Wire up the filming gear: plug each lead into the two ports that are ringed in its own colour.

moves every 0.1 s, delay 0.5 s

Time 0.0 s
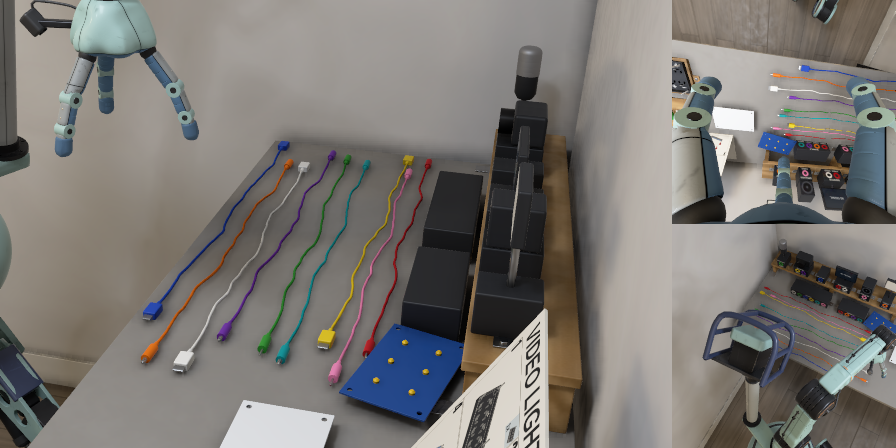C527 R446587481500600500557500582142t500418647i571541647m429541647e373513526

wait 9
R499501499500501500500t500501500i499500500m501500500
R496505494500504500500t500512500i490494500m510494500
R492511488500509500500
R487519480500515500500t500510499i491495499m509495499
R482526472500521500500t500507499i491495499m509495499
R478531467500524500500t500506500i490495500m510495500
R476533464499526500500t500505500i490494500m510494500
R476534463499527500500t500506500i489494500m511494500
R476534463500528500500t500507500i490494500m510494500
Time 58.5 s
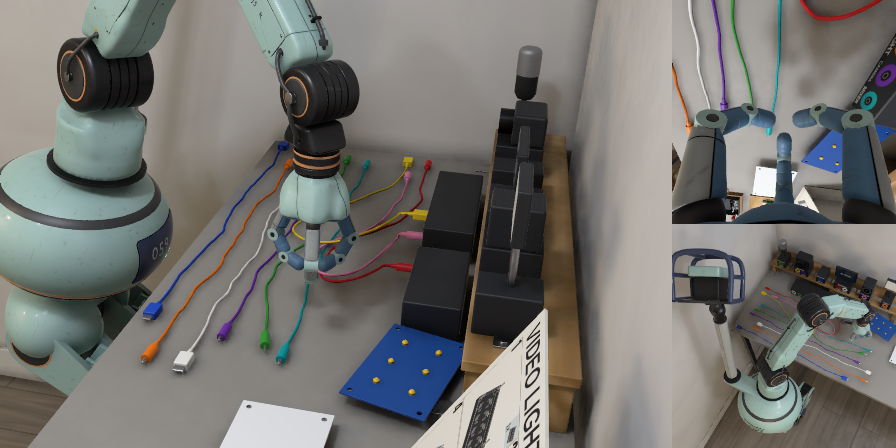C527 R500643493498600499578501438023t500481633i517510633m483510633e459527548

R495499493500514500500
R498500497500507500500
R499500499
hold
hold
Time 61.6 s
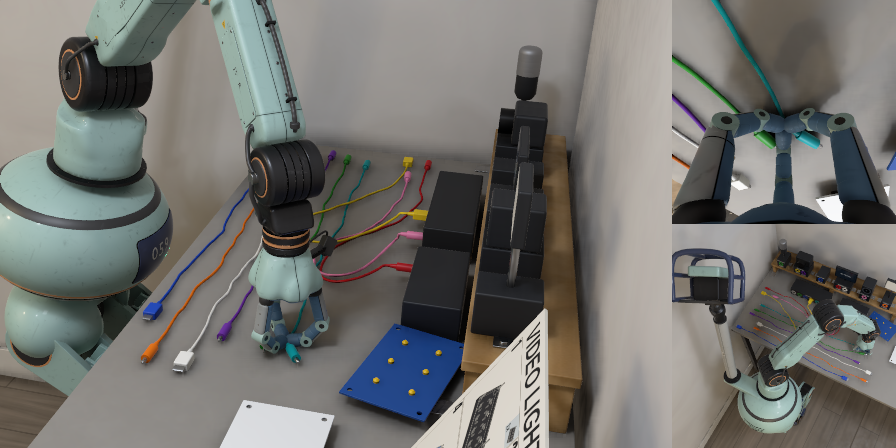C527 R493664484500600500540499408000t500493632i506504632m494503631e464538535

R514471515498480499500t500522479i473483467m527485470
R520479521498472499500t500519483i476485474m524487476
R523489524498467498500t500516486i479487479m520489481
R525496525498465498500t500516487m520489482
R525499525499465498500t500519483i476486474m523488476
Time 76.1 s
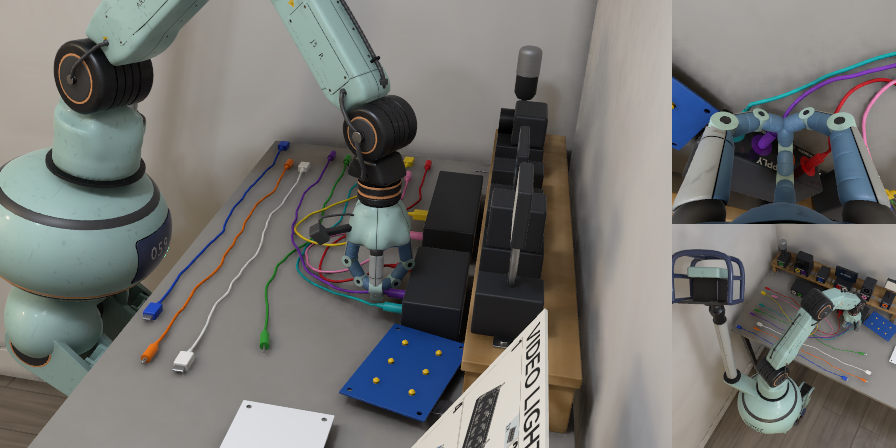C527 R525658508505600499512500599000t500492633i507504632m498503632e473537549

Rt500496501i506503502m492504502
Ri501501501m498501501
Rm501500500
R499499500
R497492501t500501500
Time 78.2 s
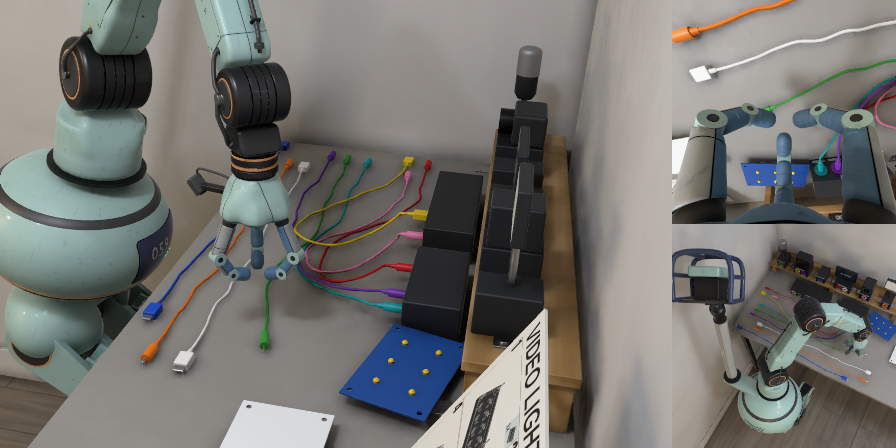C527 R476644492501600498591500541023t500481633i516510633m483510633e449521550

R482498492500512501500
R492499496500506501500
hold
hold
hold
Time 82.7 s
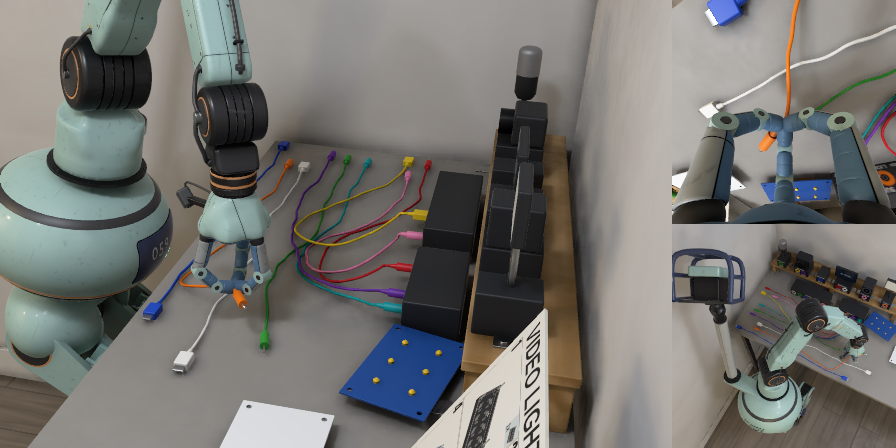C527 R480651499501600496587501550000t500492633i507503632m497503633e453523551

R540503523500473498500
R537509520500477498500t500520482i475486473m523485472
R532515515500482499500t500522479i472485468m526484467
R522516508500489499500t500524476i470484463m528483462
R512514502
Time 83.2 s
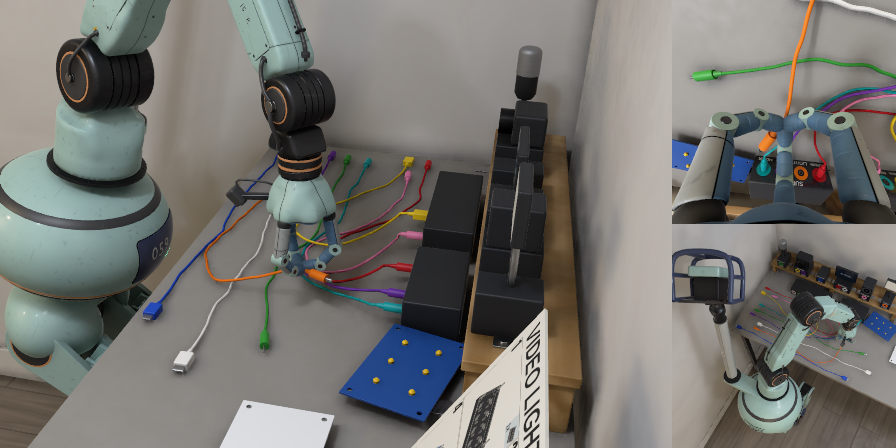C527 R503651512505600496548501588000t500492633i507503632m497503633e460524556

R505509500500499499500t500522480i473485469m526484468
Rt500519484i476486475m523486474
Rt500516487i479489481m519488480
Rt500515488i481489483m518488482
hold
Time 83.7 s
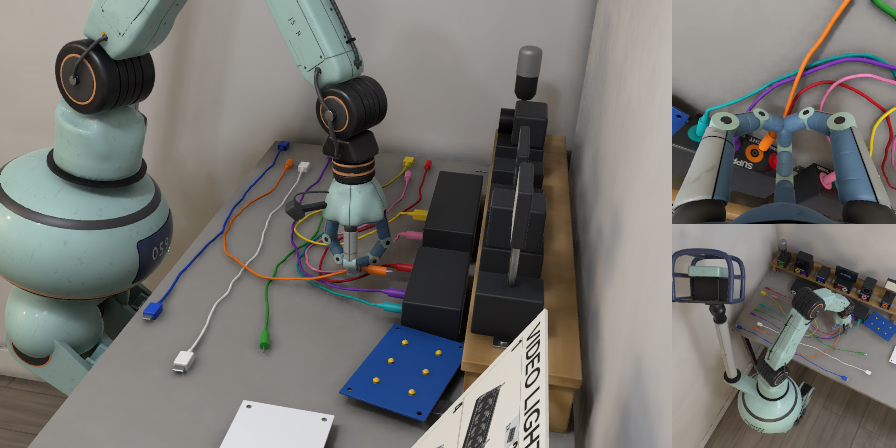C527 R519658519508600498517501599000t500493633i507503632m497503632e469530555

R504500499500502500500
R509500498500503499500
R510500497500503499500
R508500497
R504500499500501500500
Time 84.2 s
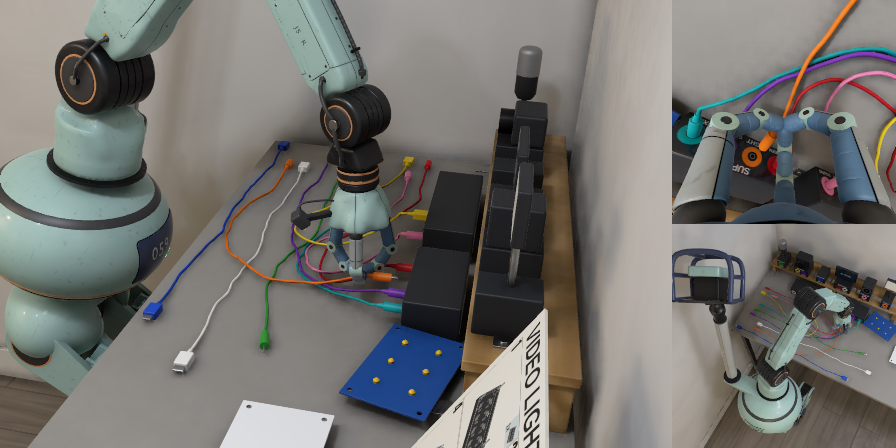C527 R520658519508600498516501599000t500492633i507503633m497503633e469531555

hold
hold
hold
R501500500
R502500500
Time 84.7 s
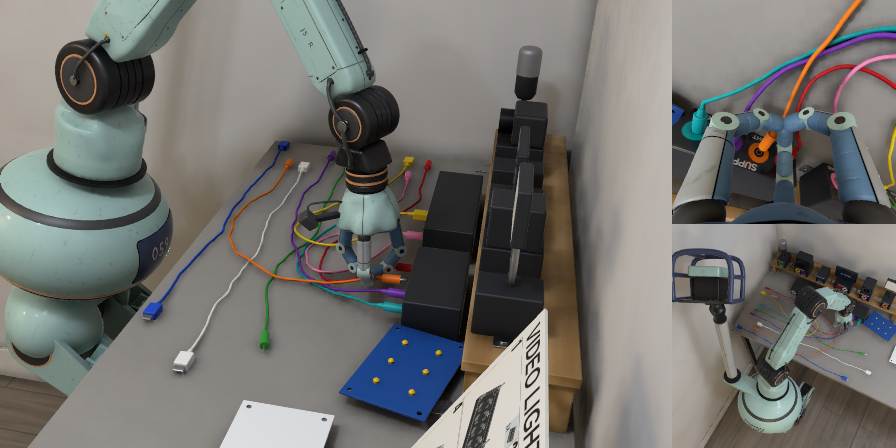C527 R524658518509600498520501598000t500492633i507503633m497503633e471532554

R502500500
R502500499
R502500499
R502500500
R502500500
R503500499
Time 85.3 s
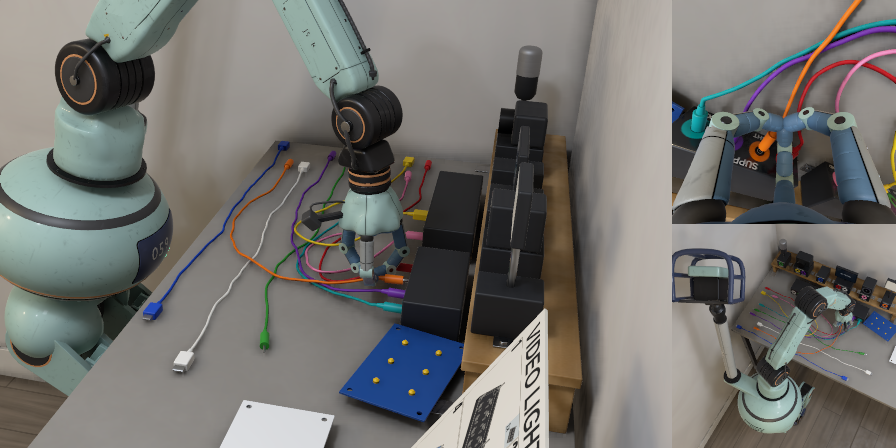C527 R524658518509600498521501598000t500492633i507503633m497503633e471533554

R505500499500500501500
R507499499t500516486i479489480m519488479
R510498498t500519483i476487475m522486474
R511499497500500500500t500521480i473485470m525484469
R512500497t500524477i471484465m527483464
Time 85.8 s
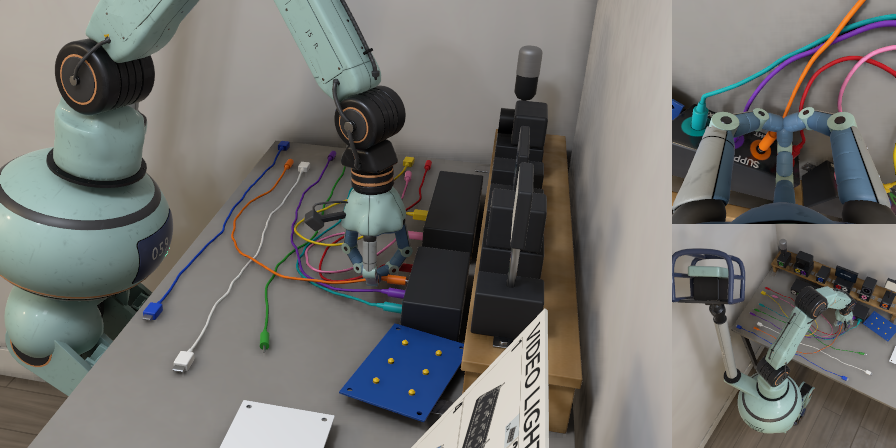C527 R525658518509600498521500598000t500492633i507503633m497503633e472533554

R512499497t500525474i469483460m529482459
R512499497t500527471i468482455m530481454
hold
Ri468482456
hold
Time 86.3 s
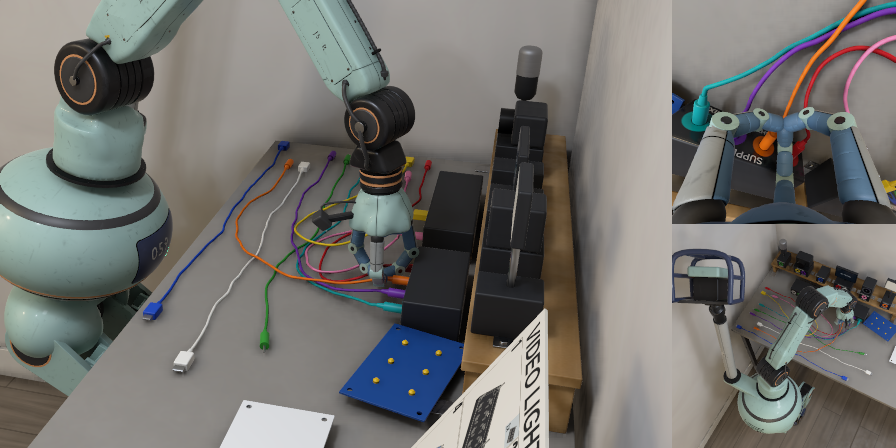C527 R528658518507600498521500598000t500492633i507503632m497503632e473535553

R511499497
R506499498
R501499500t500527472i468482457m529481455
R499499500t500519480i474486470m523485469
R499499500t500503493i492496490m504496490
R497499501t500490499i508505499m488505499
R494498501t500488501i510507501m485507501
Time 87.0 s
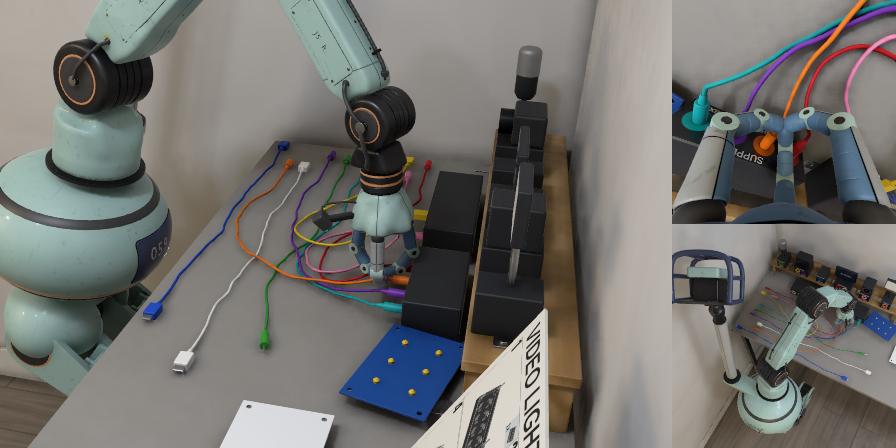C527 R527658518508600498521500598000t500493633i507503632m497503632e473535553

R494499501t500489502i512507503m484508502
Rt500495501i506504502m492504502
Rt500499500i502501501m498501501
Rt500501500m501499500
R500498500m502499500
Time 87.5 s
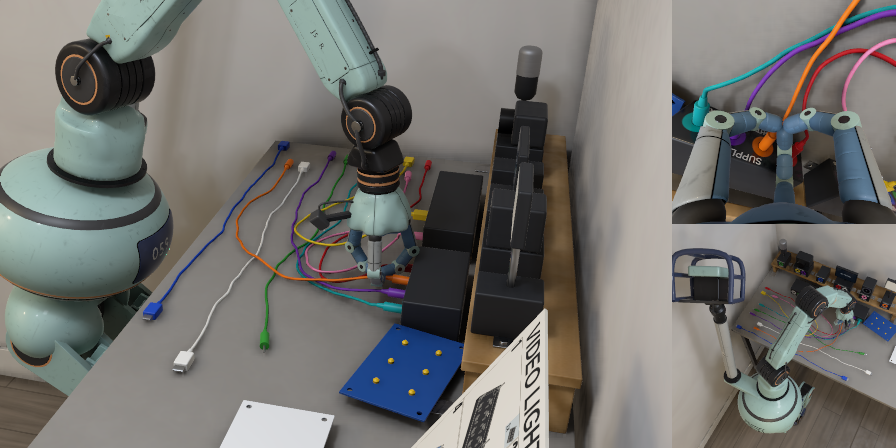C527 R526658518508600498521501598011t500485631i511506630m490506631e472533554

R497491501t500501500
R494484503i499500500
R492480510500496500500
R493480519500491501500
R500483533500484501500
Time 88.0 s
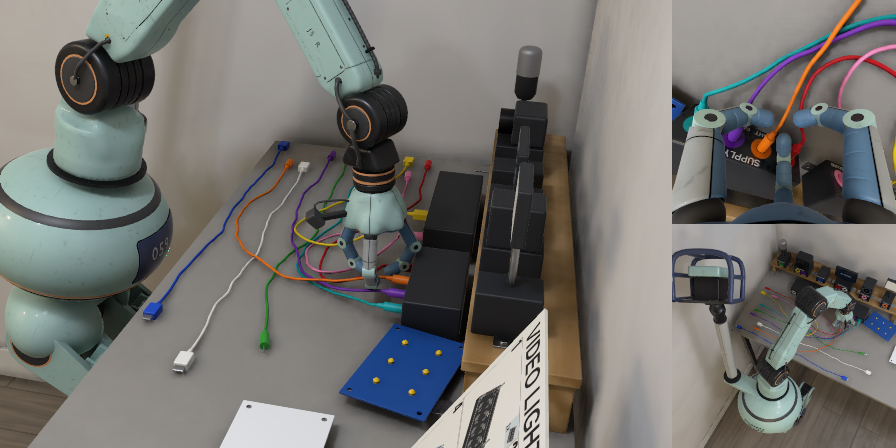C527 R525658518508600498521500598024t500480633i517510633m483510632e471533554

R507489546500478501500
R511493553500474502500
R512496554500473502500
R512497555501473502500
R512496554501473501500
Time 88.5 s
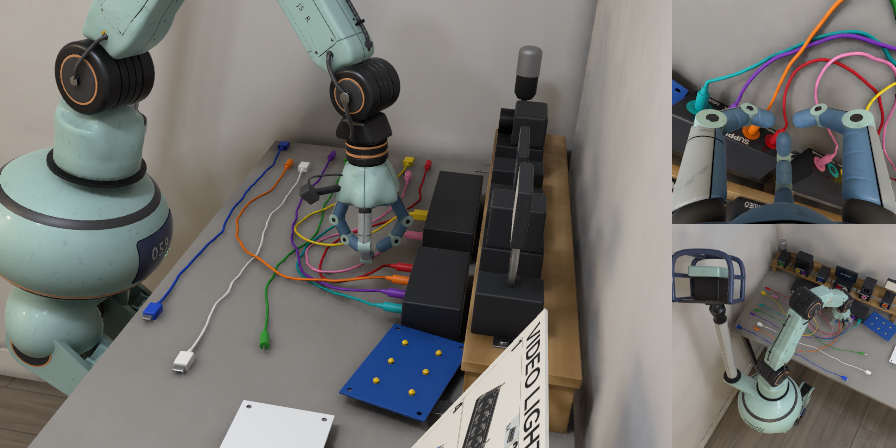C527 R523648527508600499508501600022t500481633i516510633m484509632e465526560

R513496554500473501500
R513496555500473501500
R513497554500473501500
R513497554500473501500
R513497554500473501500
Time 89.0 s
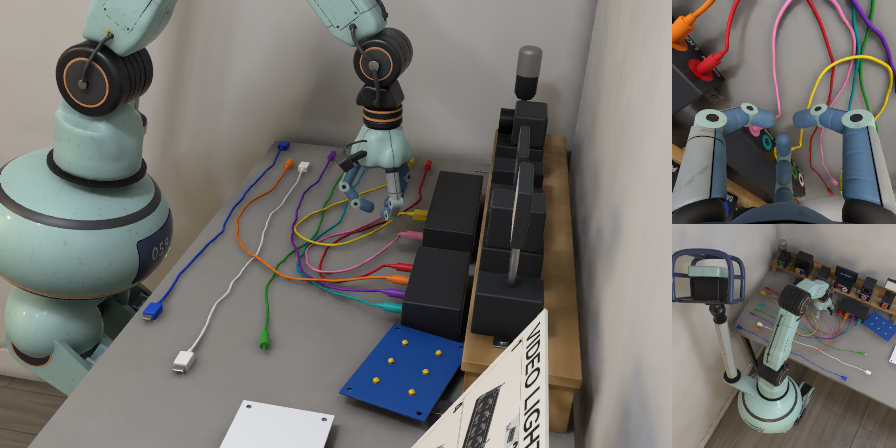C527 R529646555505600501459501591022t500481633i516510633m484509632e465524571

R513496555500473501500
R512496554500474501500
R512496555500474501500
R511497551500475500500
R510497545500477500500
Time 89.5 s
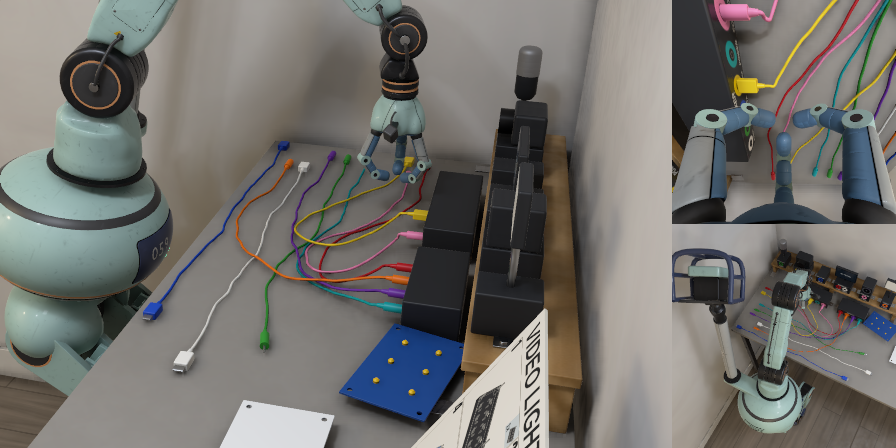C527 R537644585501600501419500559022t500481633i516510633m484509632e469526581

R508498533500483500500
R505499521500490500500
R503499510500495500500
hold
hold
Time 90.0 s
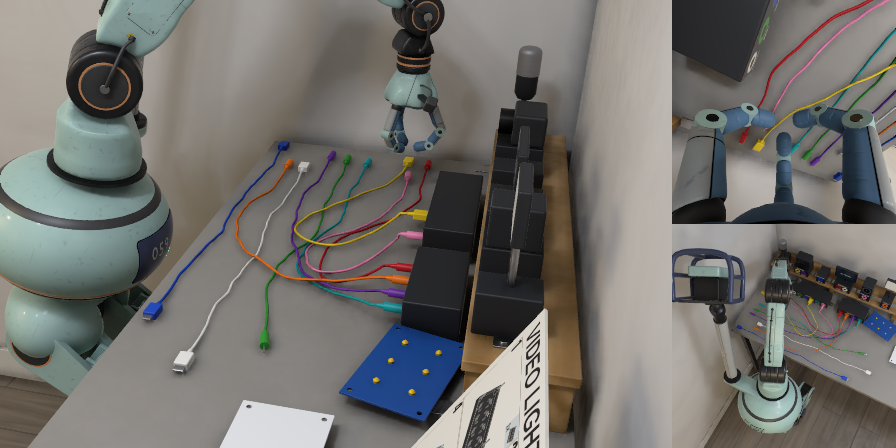C527 R543642612500600500401500516022t500481633i516510633m484509632e475531592

hold
hold
R499509499
R499520498
R498532498501500499500
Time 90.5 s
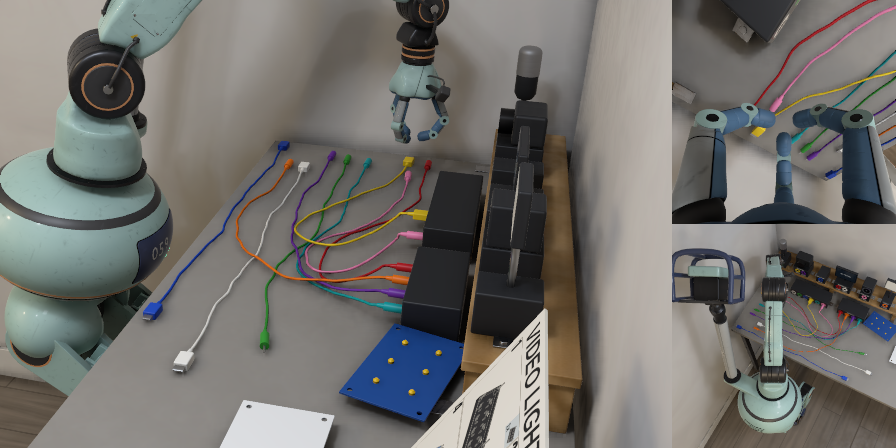C527 R545641618499600500400499505022t500481633i516510633m484509632e477532594

R498539498
R498538498
R499532499t500505500i496497500m504498500
R500522500
R500514500i496497500m504498500
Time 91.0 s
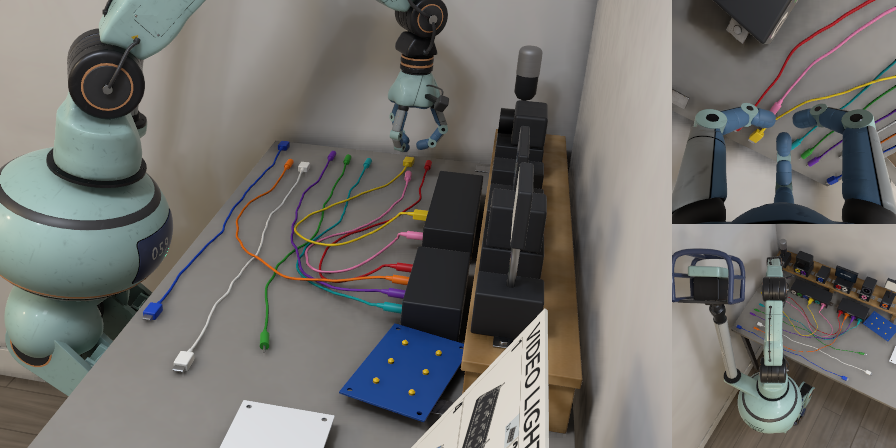C527 R544649617500600500400500506022t500481633i516510633m484509632e479535595

Rt500504500i496497500m504498500
Rt500504500i496497500m504498500
R500500500t500504500i496498500m504497500
Rt500505500i495498500m504497500
Rt500505500i495498500m504497500
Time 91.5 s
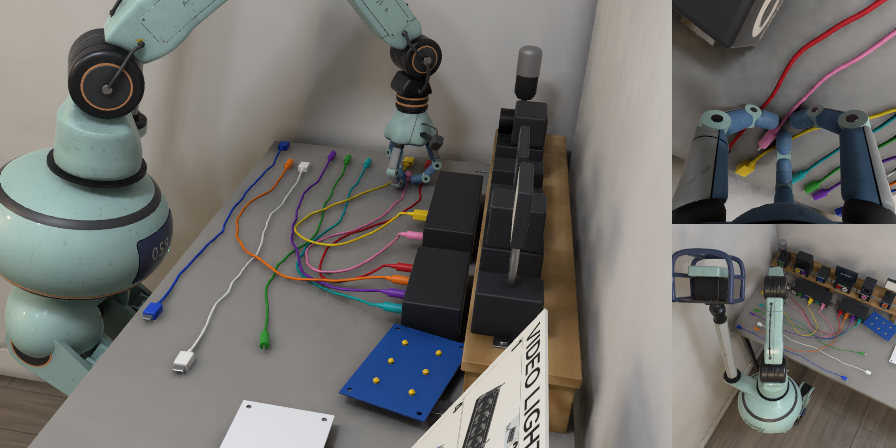C527 R544664617500600500400500506014t500485633i513507633m487508633e485541596

Rt500506499i495497499m505497499
Rt500501499i499499499m505497499
Rm506496498
hold
Rt500507495i492495493m508495493
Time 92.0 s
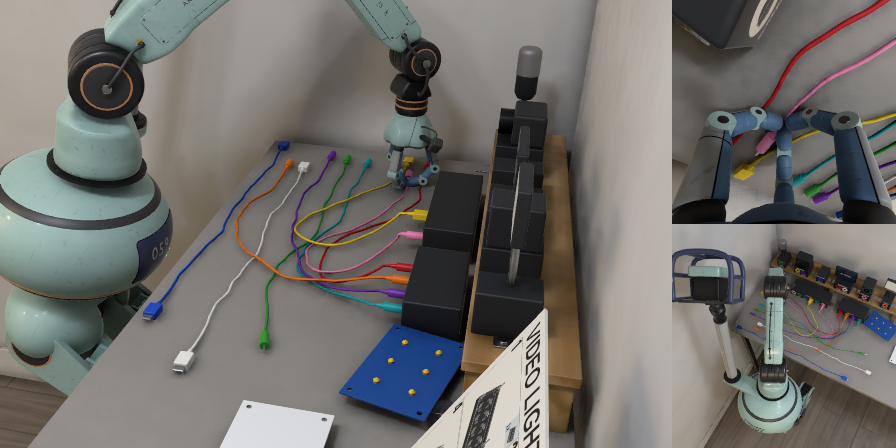C527 R544664617500600501400500506004t500490634i509505634m492505634e485541596

Rt500518486i478487479m521488478
Rt500527475i470483462m529483460
Rt500528471i468482455m530481454
Ri469482456
Rt500524476i470483463m528483462
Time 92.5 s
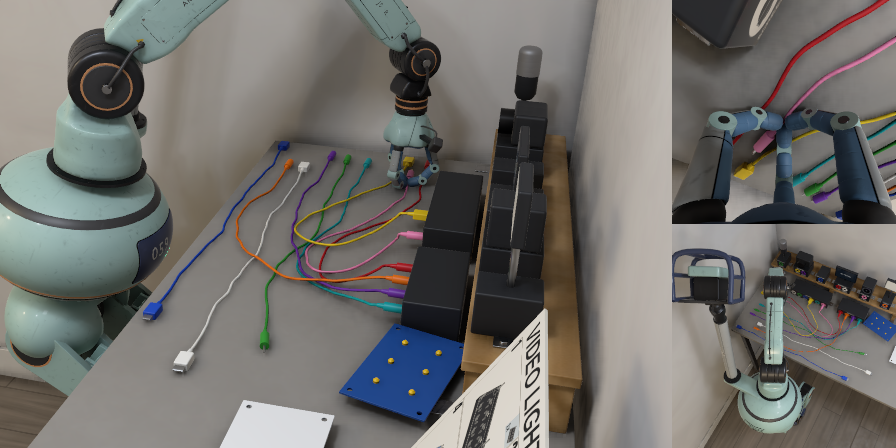C527 R544664617501600501400500506002t500490634i508505633m494503634e485541596

Rt500522480i473484469m525484468
R500499500t500519484i476486475m522485474
R500492499t500516488i480488481m519487480
R500483498500501500500t500514489i481489483m517488482
R499474488500505500500t500515488
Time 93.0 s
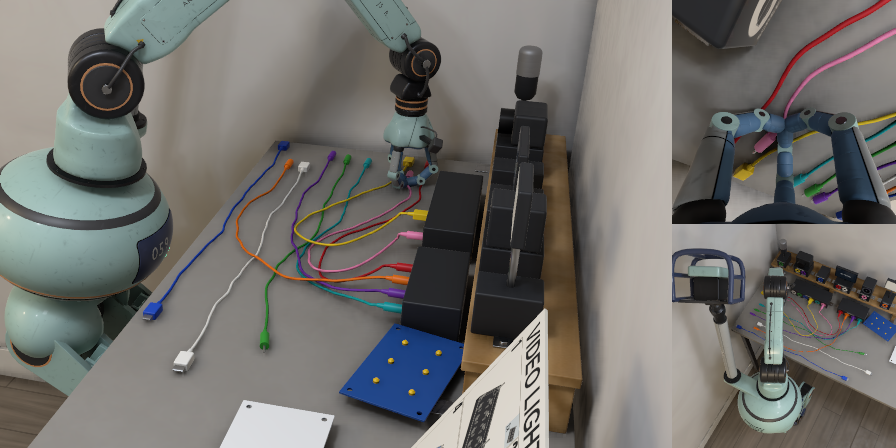C527 R544664617500600500400500506000t500493632i507505632m497504632e485541596

R498469476501509500500
R497473461502514500500
R496481450501518500500
R495487444501521499500
R495490442501521499500
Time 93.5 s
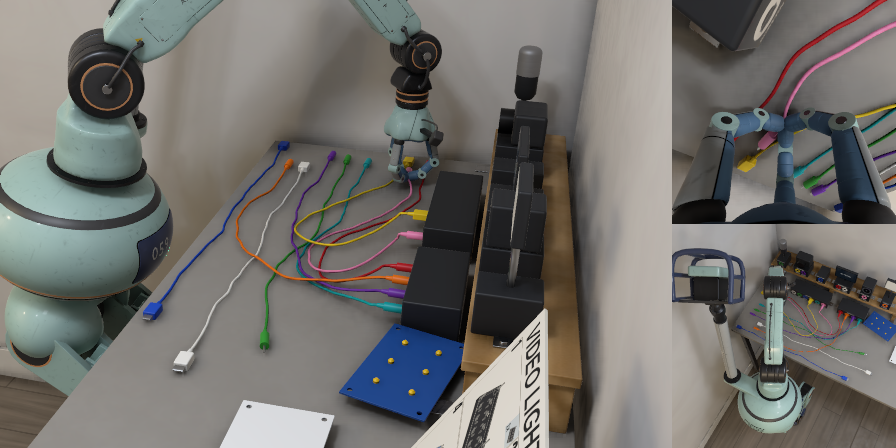C527 R544656613501600501401501511000t500492633i507504633m496504633e482537594

R495491442501521499500
R496491443501521499500
R496491443501522499500
R495492443501521499500
R495491443501521499500
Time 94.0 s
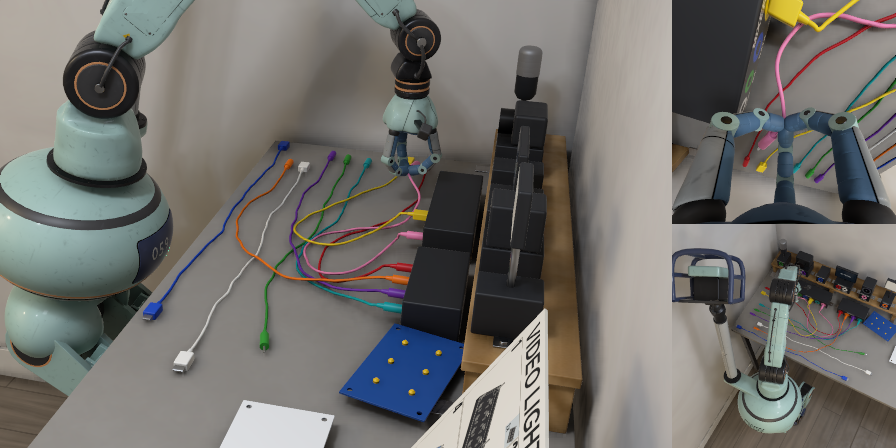C527 R541647589503600503409501541000t500492633i507504633m496504633e474529582

R495491443500521499500
R495492443500521499500
R495492442500522498500t500518485i478487478m521486477
R495491443499521498500
R495491443499521498500
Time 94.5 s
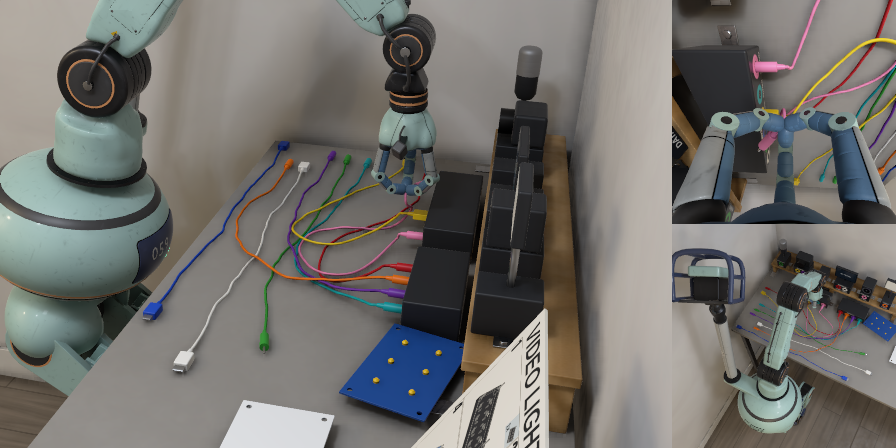C527 R538643558507600504432501574000t500492633i507504633m496504633e469526571

R496491443500522498500t500520482i475486473m523484472
R498493444500521498500
R503496448499519499500
R510500457499515499500t500522480i474485470m525483469
R514504471499510499500t500523478i472484467m526483466
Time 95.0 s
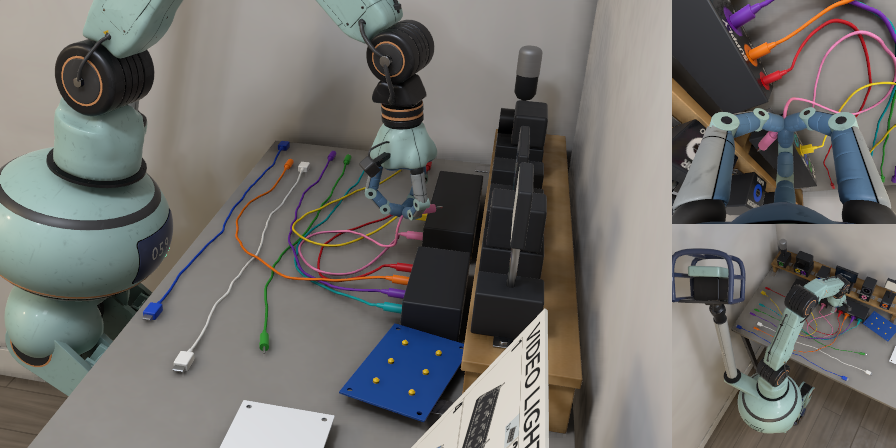C527 R535638527511599501467502594000t500492633i507504633m496504633e466527561

R514506485t500524477i471484465m527482464
R509504495499501500500t500525475i470483462m528481461
Ri470483461m529481460
Rt500526474i470482460m529481459
Rt500526473i469482459m529481457
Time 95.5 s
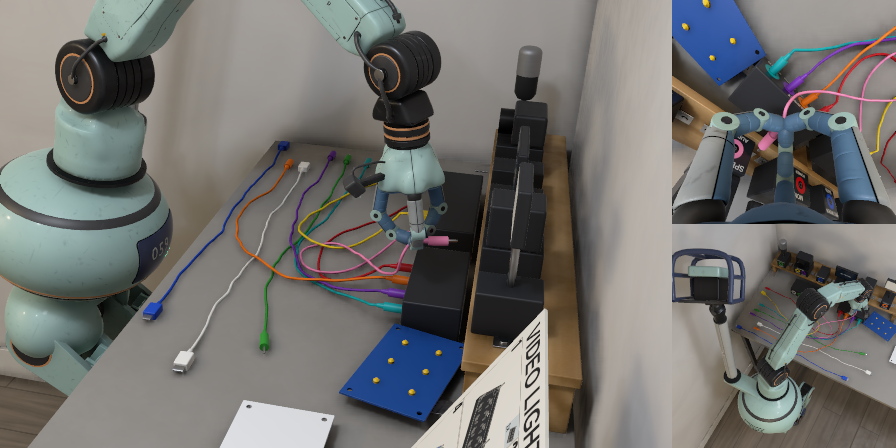C527 R539637501513599498498503600000t500493633i507504633m496505633e470533550

Ri469482458
R501500500500501500500t500527471i469482456m530480454
R502500501500505500500i468482455
R504500501500509500500
R507500501500510501500
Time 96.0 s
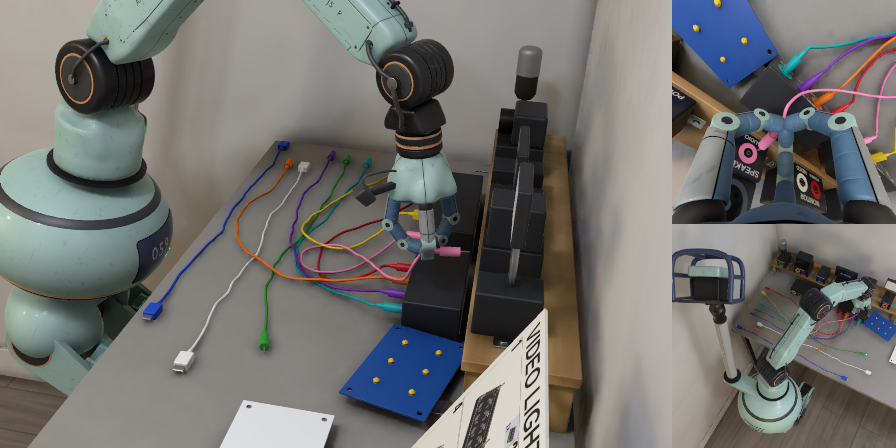C527 R540637501513599497498503600000t500493633i507504633m496505633e472535549

R508500500500509501500
R505500500
hold
R500500500
hold
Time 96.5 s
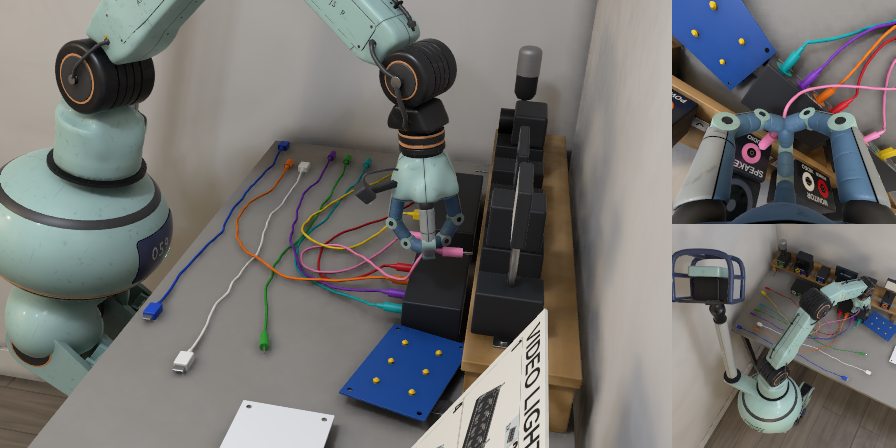C527 R542637501512599496509503600000t500493633i507504633m496505633e473536550

hold
R501500500
hold
R502501500
R503501500
R503500500
R503499499
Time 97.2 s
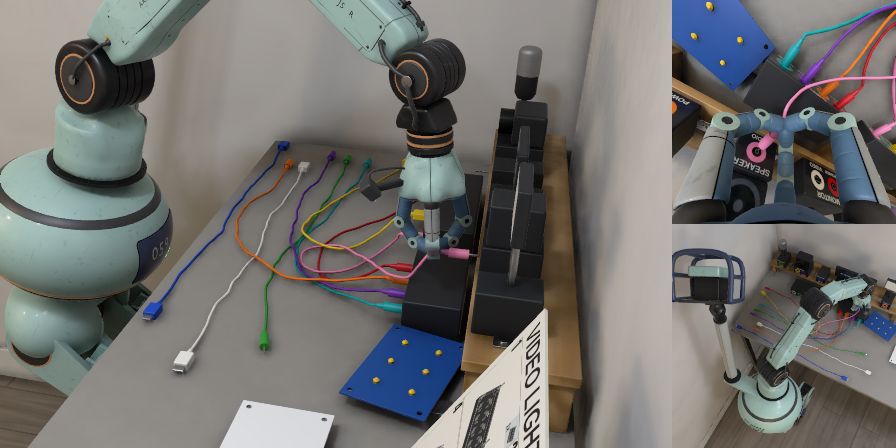C527 R543637501512599495513503599000t500493633i507504633m496505633e474537549

R504499499500500499500
R506499498499500497500
R507498498499499496500t500525474i470482460m529481459
R507498498t500527471i468481455m530480454
R509499498500499498500
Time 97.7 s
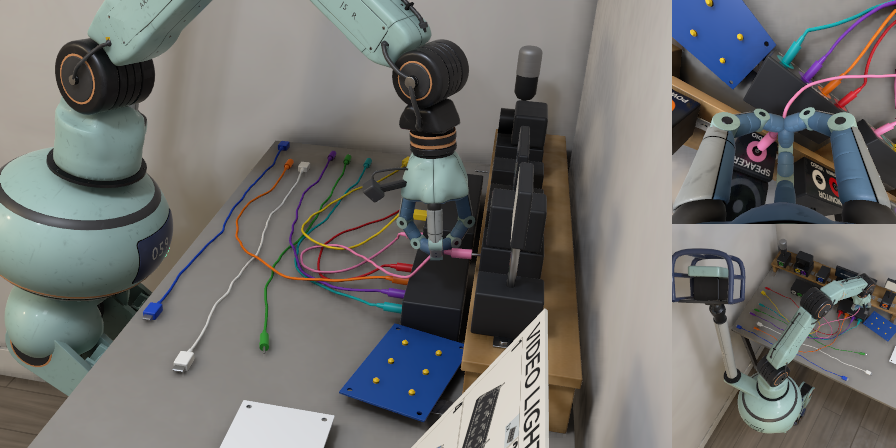C527 R545638501512599495513503599000t500493633i507504633m496505633e474538549

R511500498
R512500497
R512499497
R512499497
R512500497
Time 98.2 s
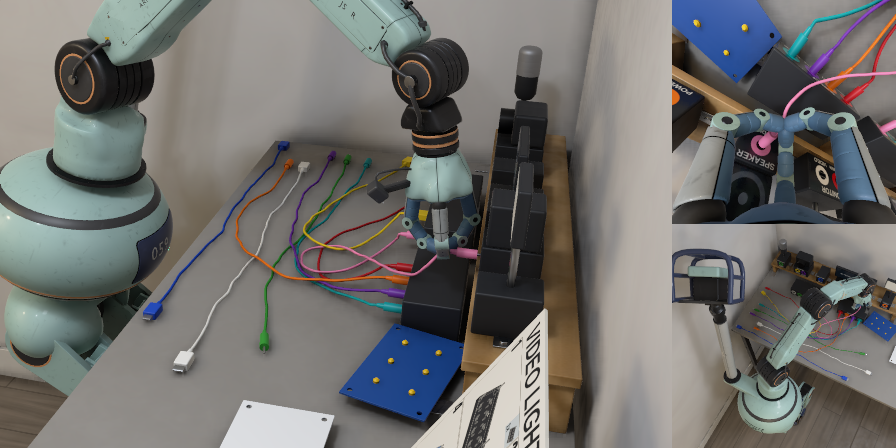C527 R547637500516599495512503599000t500493633i507504632m496505633e474538549

hold
hold
R505500498
R499500500i469481456
R498500500t500519480i475485469m524483468
